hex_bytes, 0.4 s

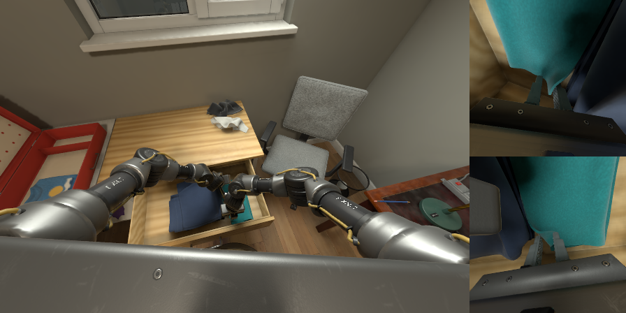R -21 849 230, -10 99 -4, 97 10 23, 22. L -59 852 430, 20 87 45, -96 27 -10, 22. Base. Head 3 54. Camera 892, 0 81 58, 100 0 0

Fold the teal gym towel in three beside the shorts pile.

8508E577F86266B828EE97A8821715800800800CCE800800800800800
